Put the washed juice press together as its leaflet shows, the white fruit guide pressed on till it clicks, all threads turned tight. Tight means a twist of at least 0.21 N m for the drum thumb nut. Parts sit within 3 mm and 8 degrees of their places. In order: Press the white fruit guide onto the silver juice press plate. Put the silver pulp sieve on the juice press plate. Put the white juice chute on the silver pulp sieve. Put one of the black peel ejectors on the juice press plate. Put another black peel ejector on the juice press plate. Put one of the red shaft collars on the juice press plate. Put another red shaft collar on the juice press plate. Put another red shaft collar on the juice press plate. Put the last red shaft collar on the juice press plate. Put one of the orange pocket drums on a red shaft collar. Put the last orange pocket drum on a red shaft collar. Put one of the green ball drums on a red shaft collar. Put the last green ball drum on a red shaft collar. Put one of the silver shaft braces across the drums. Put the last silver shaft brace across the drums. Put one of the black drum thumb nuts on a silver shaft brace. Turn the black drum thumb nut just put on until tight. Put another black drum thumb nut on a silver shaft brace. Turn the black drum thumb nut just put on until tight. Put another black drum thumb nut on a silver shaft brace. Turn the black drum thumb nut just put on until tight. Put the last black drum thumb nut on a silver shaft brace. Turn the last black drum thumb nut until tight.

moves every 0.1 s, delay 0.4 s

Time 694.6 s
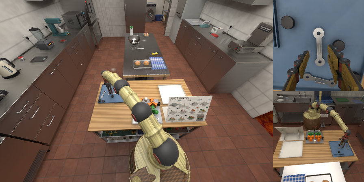C552 R423730429500600500515500401045e480619349

hold
R502503499500500500478
R502509498
R503512497
R502509498
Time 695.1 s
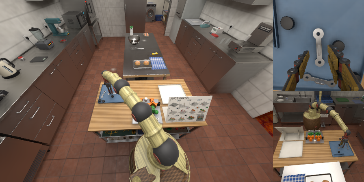C552 R424730429500600500515500401045e480619349

R502509499
R502511499
R502508499
R501502499
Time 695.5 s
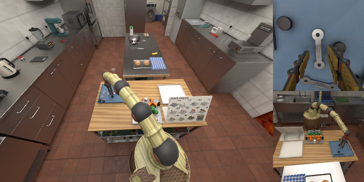C552 R424734429500600500515500401043e480621349

hold
hold
hold
R502498499500500500477
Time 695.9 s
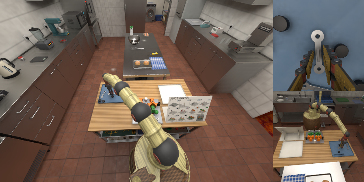C552 R424738429500600500515500401023e480625350

hold
hold
hold
hold
hold
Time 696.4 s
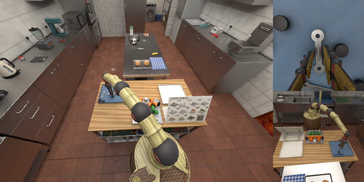C552 R424738429500600500515500401023e480624350

hold
hold
hold
hold
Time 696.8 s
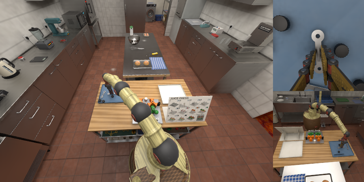C552 R424738429500600500515500401009e480625350

R501492499
R501480499
R501468499
R502462498
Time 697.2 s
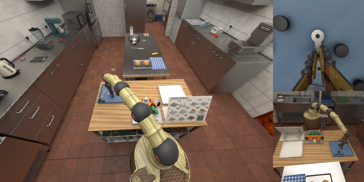C552 R424738429501600500515500401005e480625350

R503463498
R502463499
R502464499
R502463499
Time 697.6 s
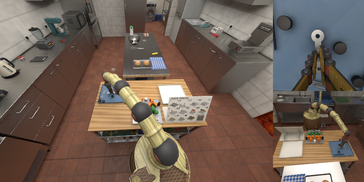C552 R424732429500600500515500401005e481620349

R505464497500501500500
R510464495500503500500
R520469490500507500500
R532476486499511501500
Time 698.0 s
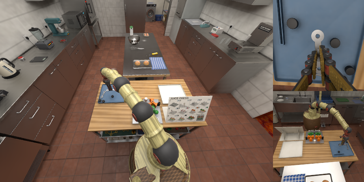C552 R424719429500600500515500401005e481611348

R543485481499516500500
R550490478499518500500
R551493477499520500500
R553496476499520500500
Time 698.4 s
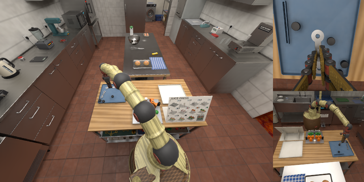C552 R427705427500600501511501401005e485599344

R553497476499520499500
R554497476499520499500
R554496476499521499500
R554497476499521500500
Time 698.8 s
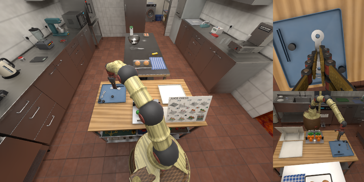C552 R445702419499600500487500401005e495582339

R554497476499521499500
R554497476499520499500
R553496476500520499500
R554497476500520500500
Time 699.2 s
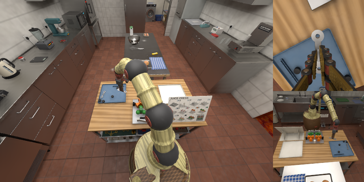C551 R466701410499600500459500409005e506570333

R554497476499521500500
R554497476499521499500
R553497476499520499500
R553497476499520499500
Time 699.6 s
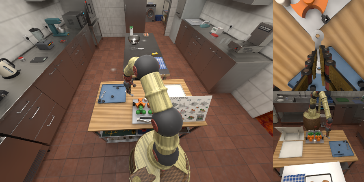C551 R486701401499600500435500424005e516562326

R553497476500520499500
R554496476500521499500
R553498476499520499500
R552498477499520499500
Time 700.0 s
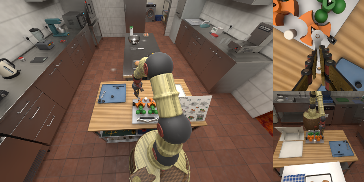C551 R507700391499600500416499446005e527556319

R548502478499519499500
R544505480500517499500
R534510484500513499500
R522512490500508499500
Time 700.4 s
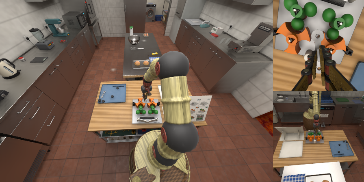C551 R528700382499600500404499472005e536551313

R510510495499504499500
R503505498
hold
hold
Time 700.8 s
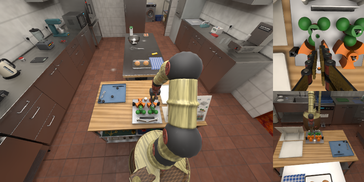C551 R545702375499600500400499495005e543550310

hold
hold
hold
R499498499
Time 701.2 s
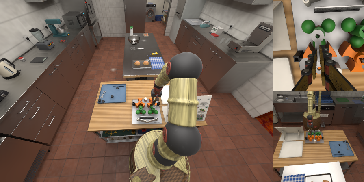C551 R548706373500600499400500499005e544552311

R498498499
hold
hold
hold
R499503498
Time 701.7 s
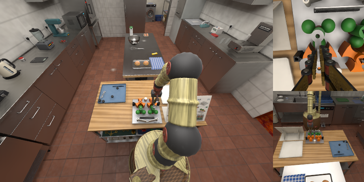C551 R548706373500600499400500499005e544552311

R499508498
R499510498
R500507499
R500505499
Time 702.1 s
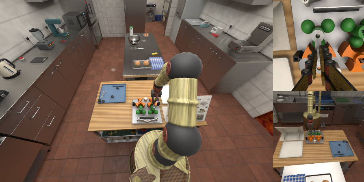C551 R548706373500600499400500499005e544552311

R500505498
R500507498
R499508498
R499505499
